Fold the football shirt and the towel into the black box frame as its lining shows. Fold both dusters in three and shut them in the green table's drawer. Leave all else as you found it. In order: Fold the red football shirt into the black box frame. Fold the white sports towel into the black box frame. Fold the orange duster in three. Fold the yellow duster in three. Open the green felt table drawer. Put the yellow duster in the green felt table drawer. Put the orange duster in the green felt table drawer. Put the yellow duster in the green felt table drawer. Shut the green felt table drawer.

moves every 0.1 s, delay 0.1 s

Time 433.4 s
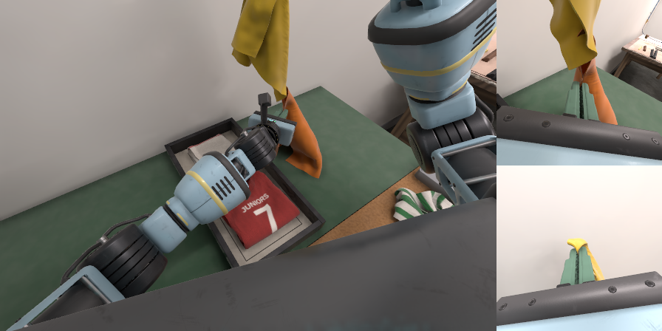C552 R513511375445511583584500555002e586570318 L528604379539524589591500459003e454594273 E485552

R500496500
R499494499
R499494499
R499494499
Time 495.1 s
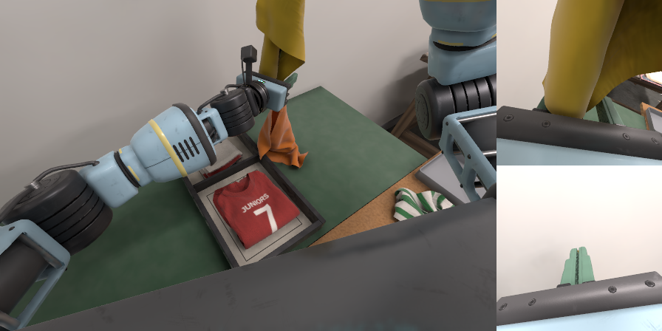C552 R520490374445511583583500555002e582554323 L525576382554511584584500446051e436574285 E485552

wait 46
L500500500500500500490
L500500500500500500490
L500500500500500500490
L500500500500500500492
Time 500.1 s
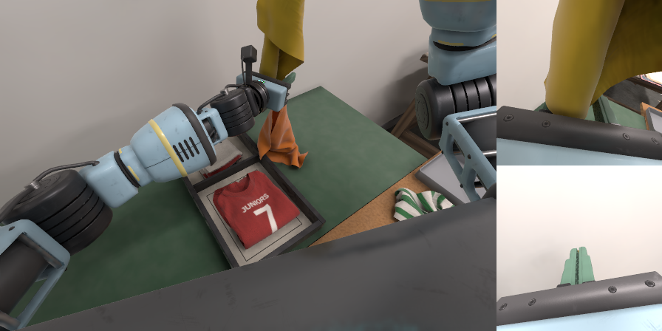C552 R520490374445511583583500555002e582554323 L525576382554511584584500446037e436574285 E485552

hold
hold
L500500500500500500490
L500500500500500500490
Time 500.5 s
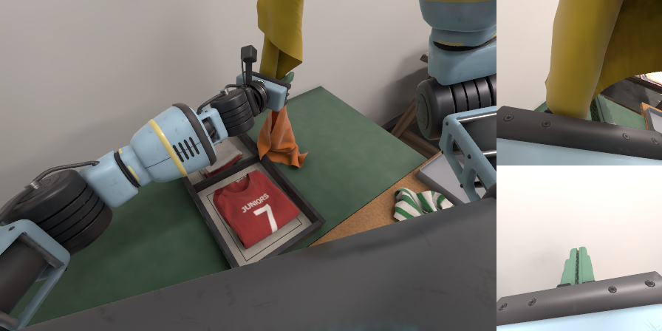C552 R520490374445511583583500555002e582554323 L525576382554511584584500446026e436574285 E485552

L500500500500500500494
hold
hold
hold
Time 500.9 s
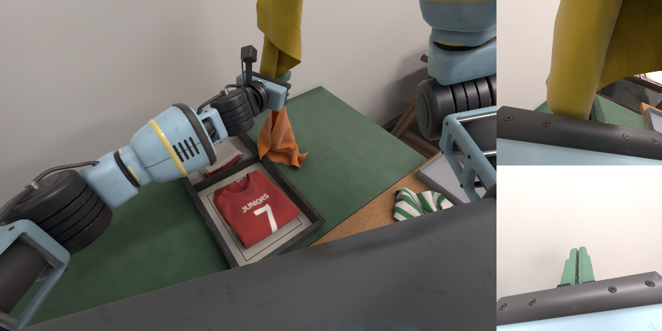C552 R520490374445511583583500555002e582554323 L525576382554511584584500446017e436574285 E485552

L500500500500500500492
L500500500500500500492
L500500500500500500495
hold
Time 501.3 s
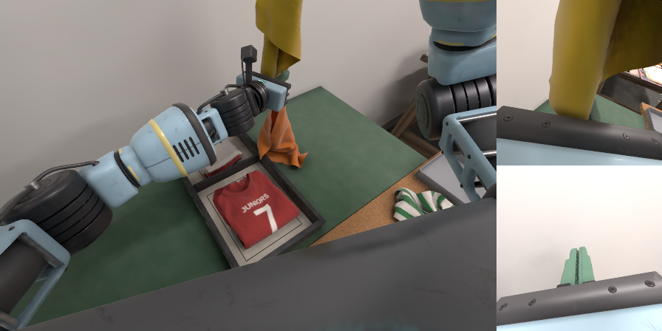C552 R520490374445511583583500555002e582554323 L525576382554511584584500446007e436574285 E485552

hold
hold
hold
hold
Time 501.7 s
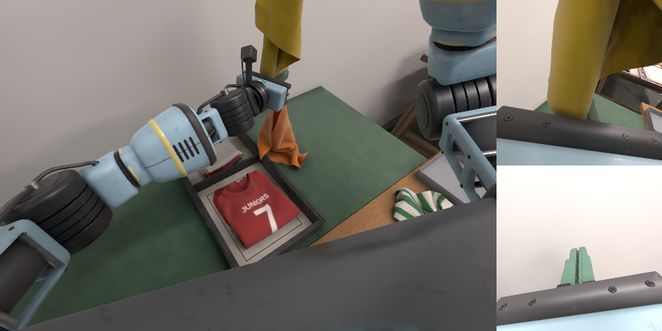C552 R520490374445511583583500555002e582554323 L525576382554511584584500446003e436574285 E485552

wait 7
R497513510 L501499499497501496500
R494525520 L502498497494502492500
R493531524 L502497497493502491500e495495502
R494529523500501501500 L503496496493502491500
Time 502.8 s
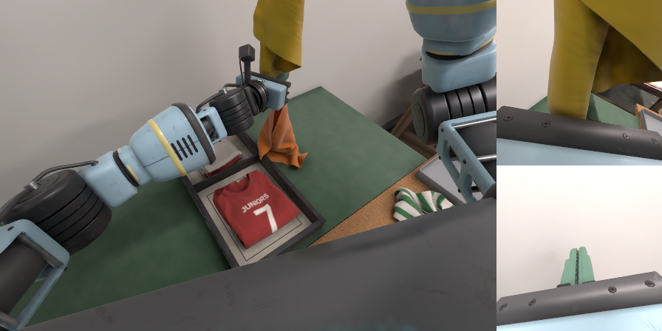C552 R518497380445511583583500555002e582561322 L525576381556512582583490445003e435573286 E485552

R494529523 L503496496493503491500
R493529523 L503496496493503491500
R493529523 L502496496493503491500
R493530523 L503497496493502491500
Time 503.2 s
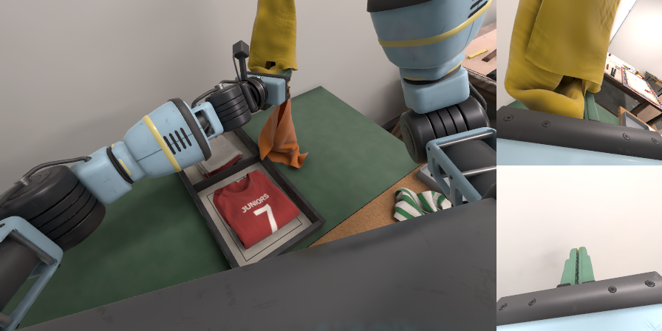C552 R515509390445511583584500555002e581569320 L526574379561513578578474444003e434572286 E485552

R493529523 L503497496493502491500
R494527521500500500511 L503497496494502491500
R497517512 L501497498496502494500
R499507504
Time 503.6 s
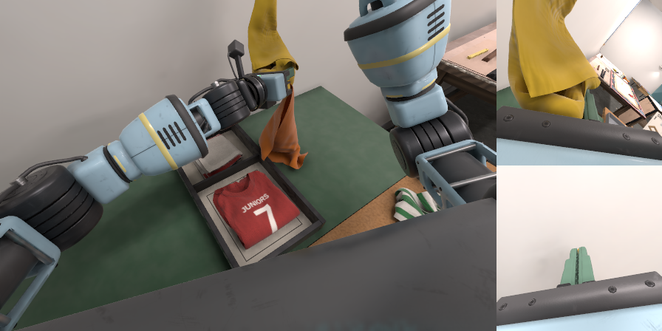C552 R512521399445511583584500555012e580574318 L528573377565511575572458445003e433572286 E485552

hold
R500499500500500500514
hold
hold
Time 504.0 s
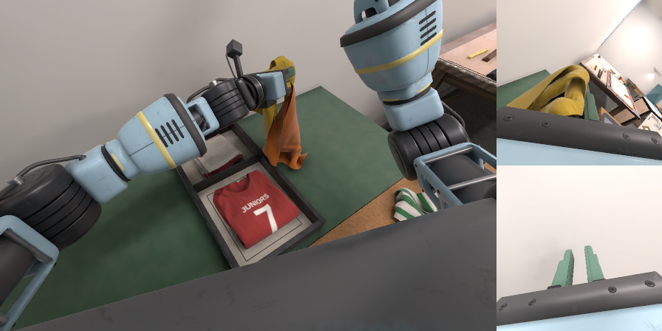C552 R512522400445510583584500555027e580574318 L528573377565512575571458444003e433571286 E485552

hold
R500500499500500500513
hold
hold
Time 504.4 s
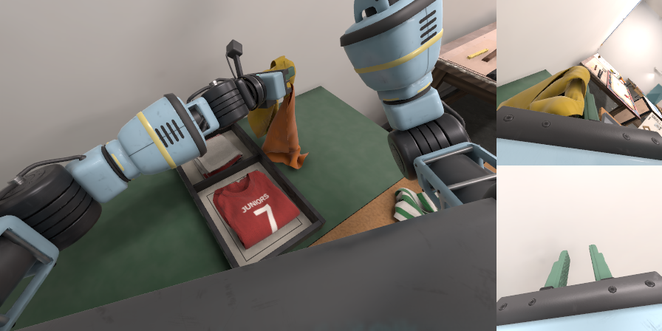C552 R512522399445511583584500555040e580574318 L528573377565512575571458444003e433571286 E485552

hold
R503501500500500500505e505498499
R515503498500498500500
R529504496500496500505
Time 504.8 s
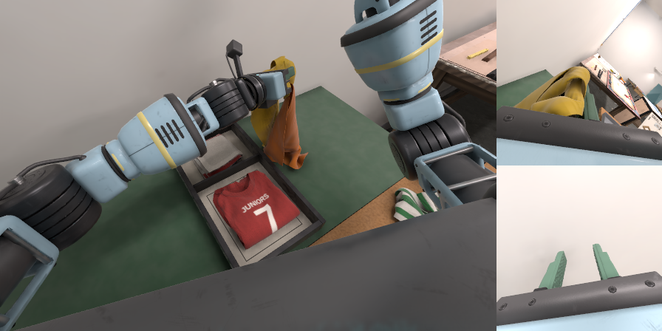C552 R513522399445511583583500555045e583574317 L528573378565512575571458444003e433571286 E485552

R536507495500496500500
R537506495500496500505
R535506495500495500500
R535506494500495500505
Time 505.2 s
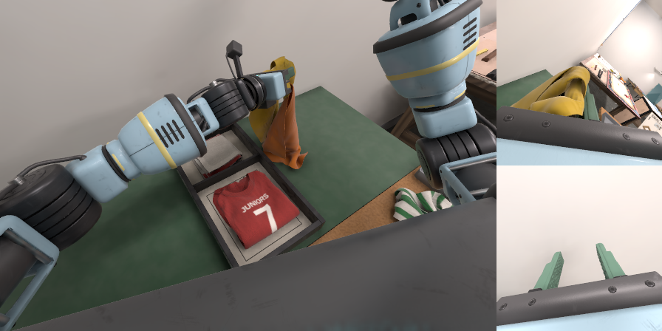C552 R528525397440511579580500560055e597576312 L527573378565512575571458444003e433571286 E485552

R536506494500495500500
R534508494500495500500
R524519490501494500500
R514531485501493501504
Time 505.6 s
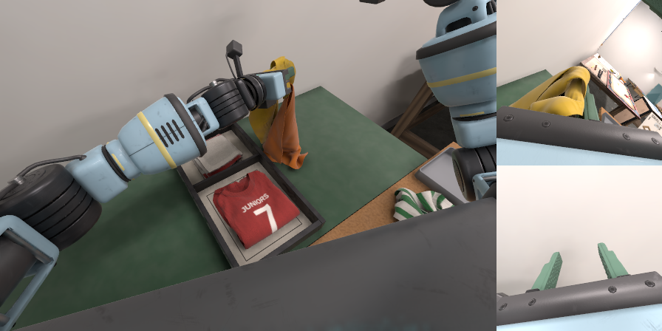C552 R543529395434510574575500566060e608578304 L527573378565512575571458444003e433571286 E485552

R509536483500493501500
R509536482500492501500
R509535482501492501500
R509536482501492500504
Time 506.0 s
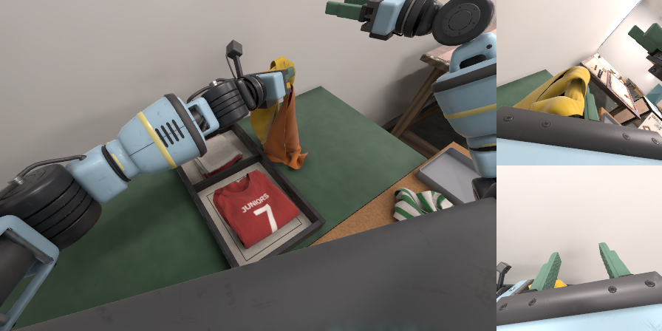C552 R548544387426509566567501574064e615587293 L527573378565512575571458444003e433571286 E485552

R508536483501492500500
R508536483500492501500
R509537482500492501500
R507536482501492501500
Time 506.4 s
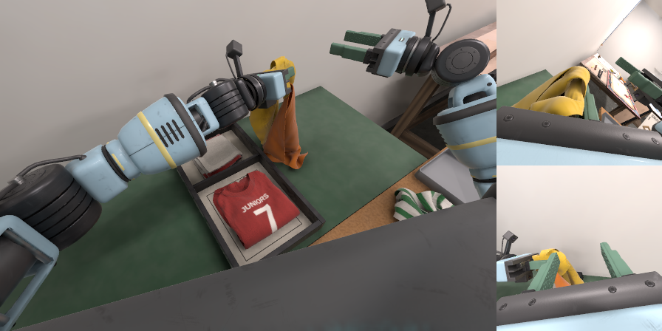C552 R551558381419508558559501581068e617593285 L527573378565512575571458444003e433571286 E485552

R497535485501492501500
R486534487501492501503
R480534487500492501500
R480533487500493501500
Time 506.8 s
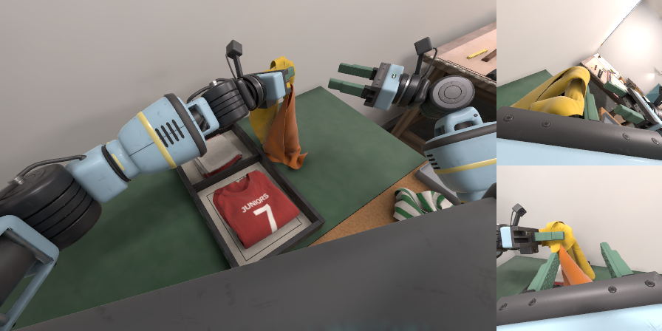C552 R549575373412505547547500588071e611603276 L527573378565512575571458444003e433571286 E485552

R481533488501493501500
R482532488501493501500
R489519493500495501500
R496506498
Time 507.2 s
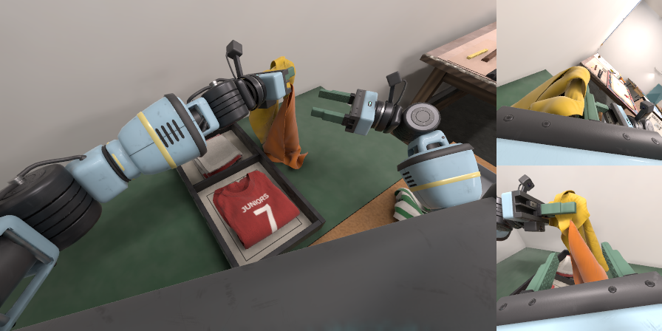C552 R541589368407503538538500593071e606609274 L527573378565512575571458444003e433571286 E485552

hold
hold
hold
hold
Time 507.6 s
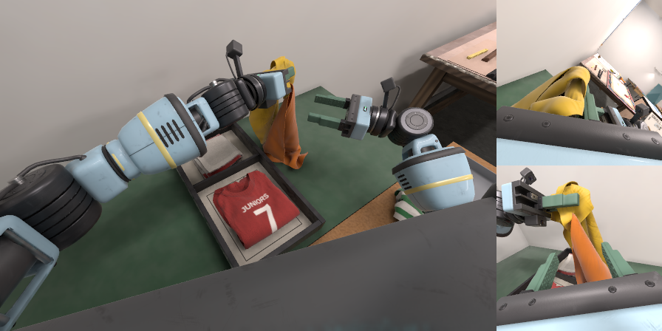C552 R541590368407503537537500593071e606609274 L527573378565512575571458444003e433571286 E485552

hold
hold
R489500506
R479501513500500500503
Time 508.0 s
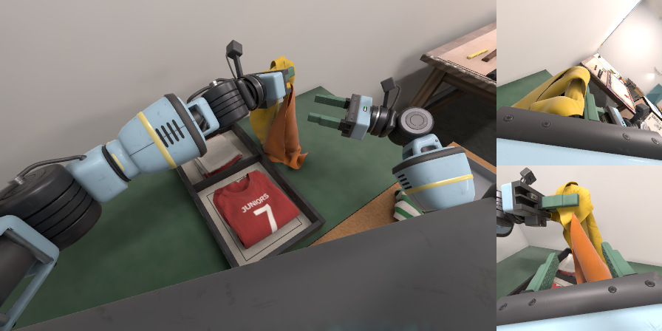C552 R539590369407503537537500593071e604609275 L527573378565512575571458444003e433571286 E485552

R474502516
R475502515
R475501514
R477500514
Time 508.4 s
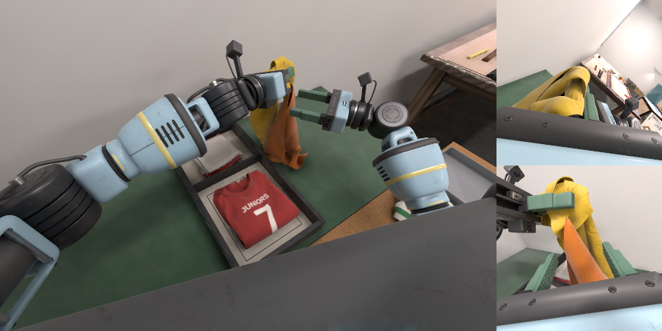C552 R528590375407503537537500593074e597609282 L527573378565512575571458444003e433571286 E485552

R486500509
R496500503
hold
R500500499500500500485
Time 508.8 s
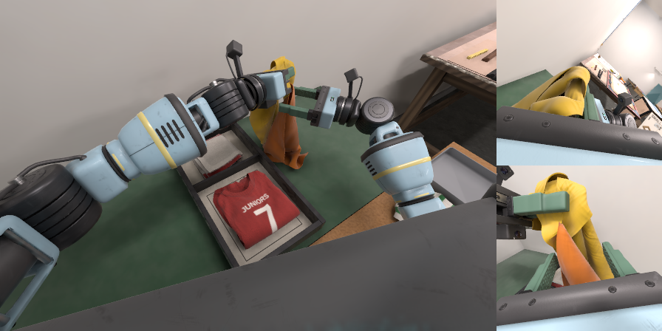C552 R524590377407503537537500593074e594609285 L528573378565512575571458444003e433571286 E485552

hold
hold
hold
R501500500500500500486
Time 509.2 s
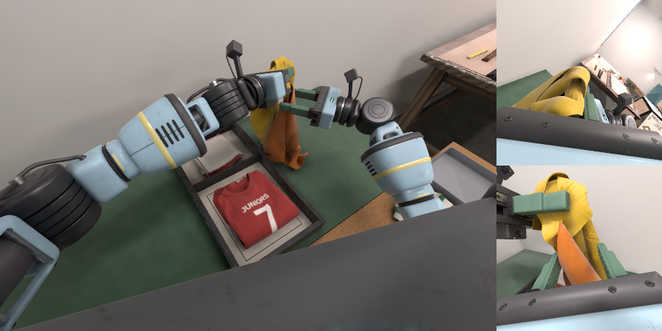C552 R524590377407503537537500593059e594609284 L527573378565512575571458444003e433571286 E485552

hold
hold
hold
R500500500500500500485
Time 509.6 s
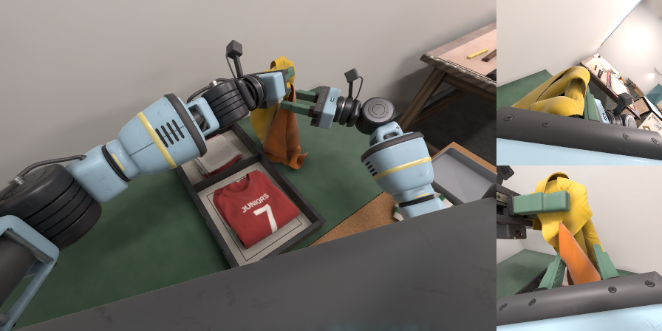C552 R524590377407503537537500593045e595609284 L527573378565512575571458444003e433571286 E485552

hold
hold
hold
hold
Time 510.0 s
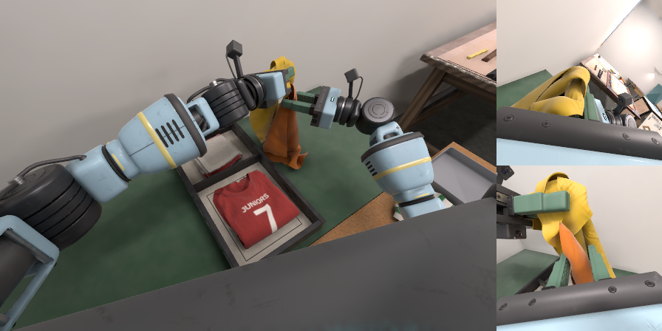C552 R524590377407503537537500593030e595609284 L527573378565512575571458444003e433571286 E485552

hold
hold
hold
hold
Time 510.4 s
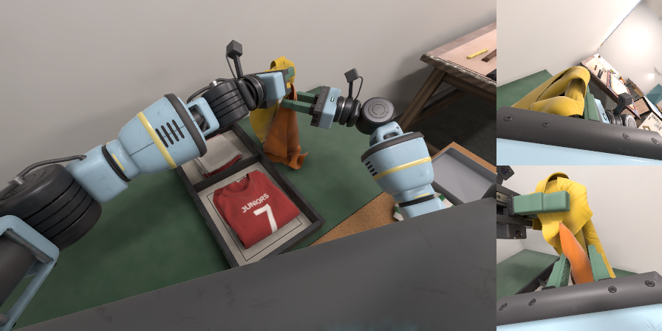C552 R524590377407503537537500593030e595609284 L527573378565512575571458444003e433571286 E485552

hold
hold
hold
hold
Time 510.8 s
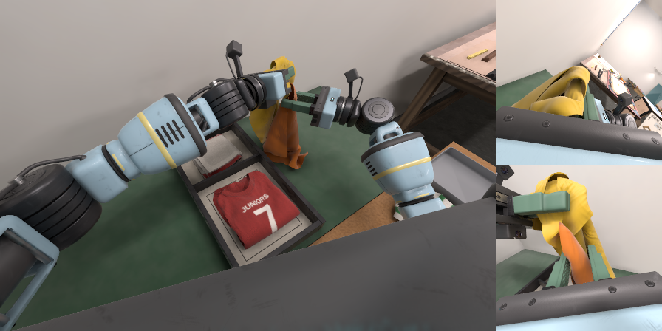C552 R524590377407503537537500593030e595609284 L527573378565512575571458444003e433571286 E485552

hold
hold
hold
hold
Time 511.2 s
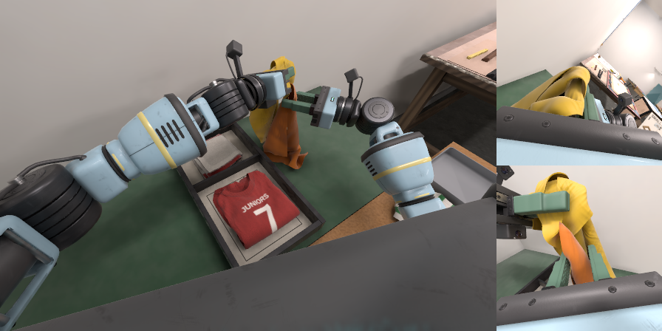C552 R524590377407503537537500593030e595609284 L527573378565512575571458444003e433571286 E485552

hold
hold
hold
hold
hold
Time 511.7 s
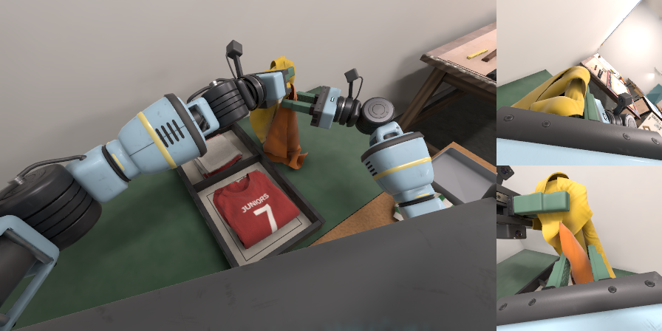C552 R524590377407503537537500593030e595609284 L527573378565512575571458444003e433571286 E485552

hold
hold
hold
hold
hold
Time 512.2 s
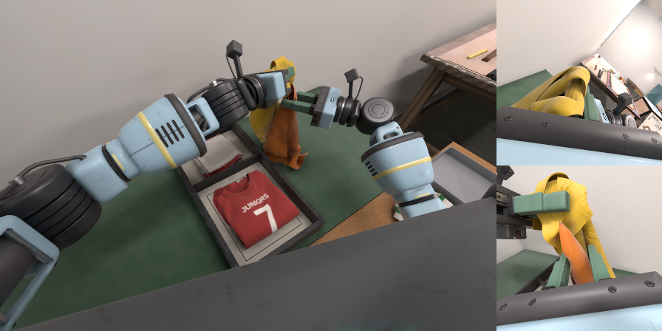C552 R524590377407503537537500593030e595609284 L527573378565512575571458444003e433571286 E485552

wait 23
R500500500500500500490
R500500500500500500490
R500500500500500500490
R500500500500500500495
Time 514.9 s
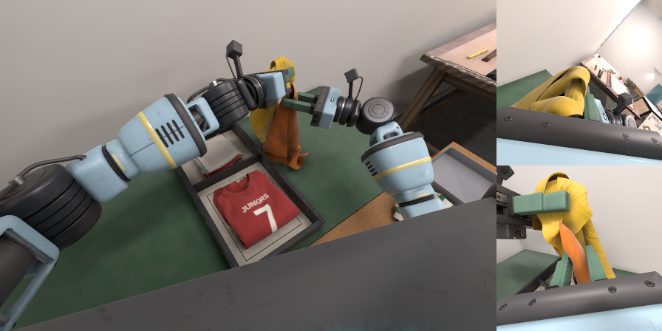C552 R524590377407503537537500593020e595609284 L527573378565512575571458444003e433571286 E485552

hold
hold
R500500500500500500493
R500500500500500500493
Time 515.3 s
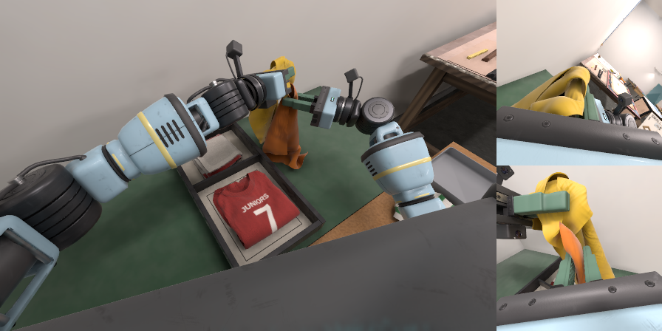C552 R524590377407503537537500593009e595609284 L527573378565512575571458444003e433571286 E485552

R500500500500500500495
hold
hold
hold
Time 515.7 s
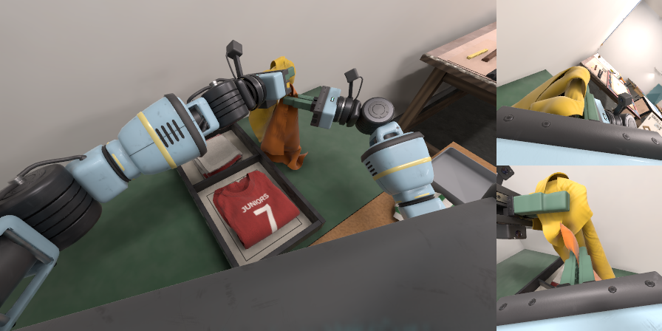C552 R524590377407503537537500593003e595609285 L527573378565512575571458444003e433571286 E485552

hold
hold
hold
hold
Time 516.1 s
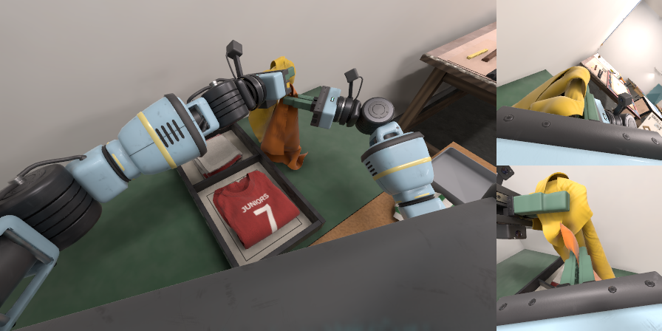C552 R524590377407503537537500593003e595609285 L527573378565512575571458444003e433571286 E485552

hold
hold
hold
hold
R500502500
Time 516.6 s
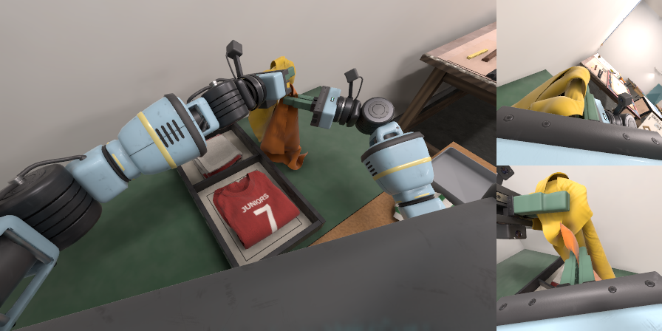C552 R524590377407503537537500593003e595609285 L527573378565512575571458444003e433571286 E485552

R501504499
R501506499
R502506499
R502506500
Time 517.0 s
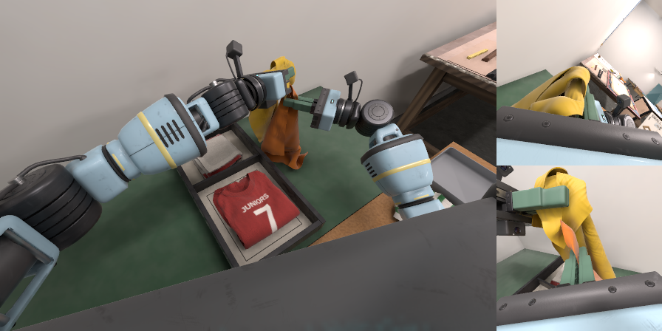C552 R525592377407503537537500593003e594609284 L527573378565512575571458444003e433571286 E485552

R502506500
R502507499
R502507499
R502507499
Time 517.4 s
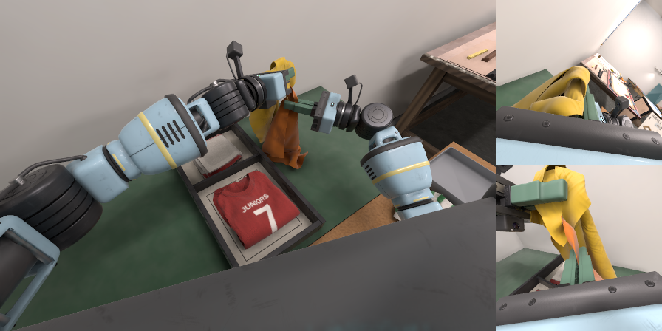C552 R525594377407503537537500593003e594610283 L528573378565512575572458444003e433571286 E485552

R502508499
R503509499
R503510500
R503510500
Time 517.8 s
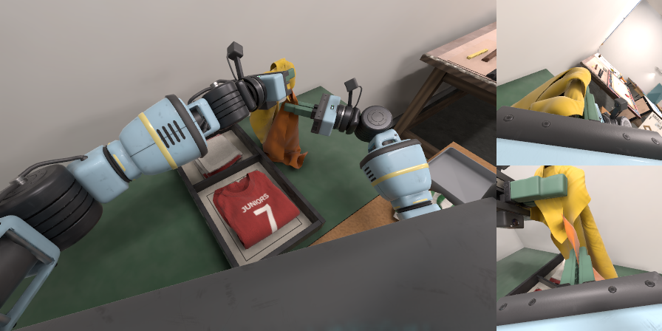C552 R526596377407502537537500593003e594611282 L528574378565512575572458444003e433571286 E485552

R503511499
R503512499
R503512499
R504512499
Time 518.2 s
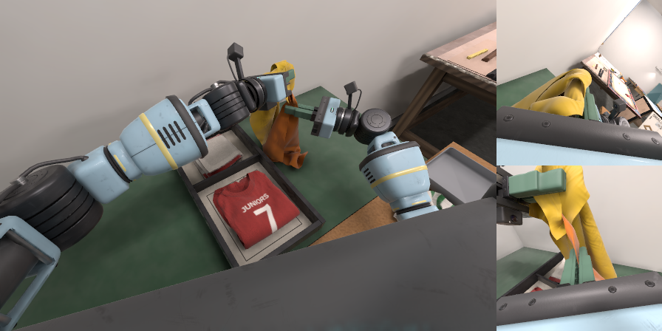C552 R526597377407502537537500593003e593611282 L528574378565513575572458445003e433572286 E485552

R504513499
R504514498
R504515498
R504515499
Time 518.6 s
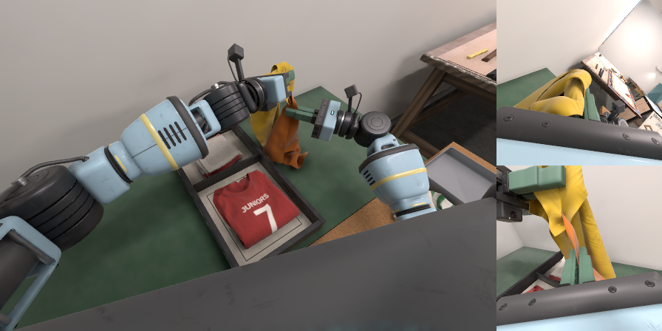C552 R527599376407501537537500593003e593612281 L528575378565513575572458445003e434572286 E485552

R504515499
R505516499
R505515499
hold
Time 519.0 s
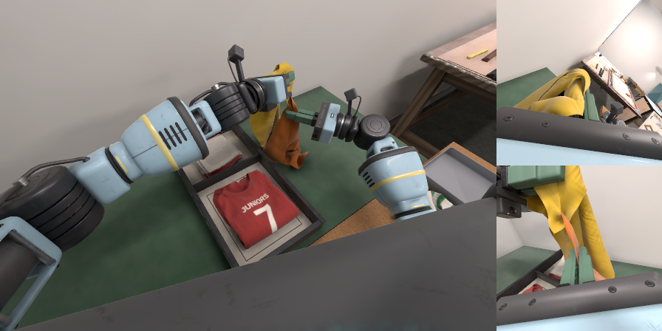C552 R527601376407501536536500593003e593612280 L528576378565513575572458445003e434572286 E485552

hold
hold
hold
hold
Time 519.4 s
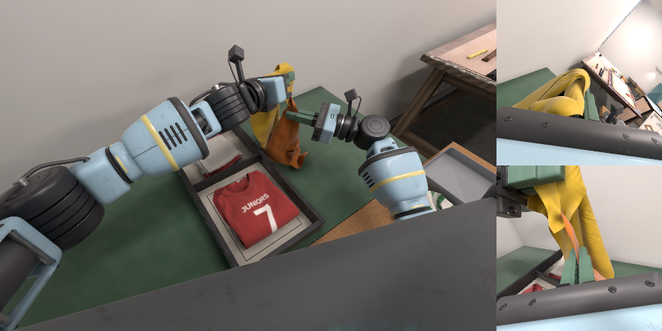C552 R527601376407501536536500593003e593612280 L528576378565513575572458445003e434572286 E485552

hold
hold
hold
hold
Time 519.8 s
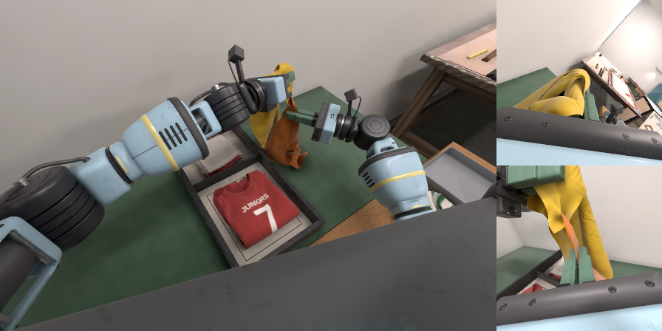C552 R527601376407501536536500593003e593612280 L528576378565513575572458445003e434572286 E485552

hold
hold
hold
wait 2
R504513500
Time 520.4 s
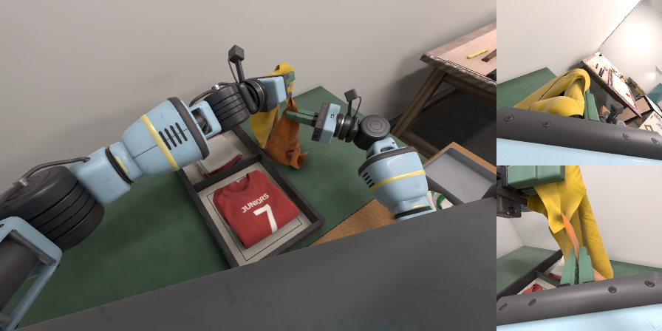C552 R527601376407501536536500593003e593612280 L528576378565513575572458445003e434572286 E485552

R504515499
R505517499
R506518499
R506518499
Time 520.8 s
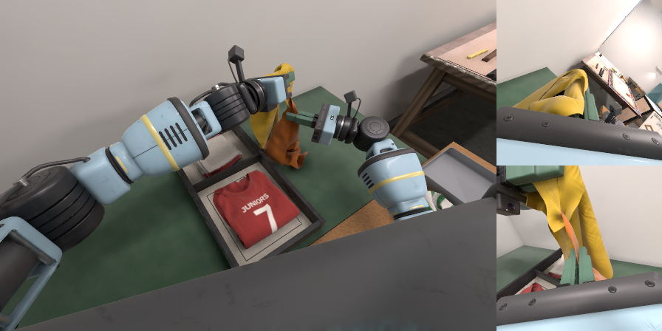C552 R528603376407501536536500593003e592613280 L528576378565513575572458445003e434572286 E485552

R505517499
R505517500
R506518500
R506518499
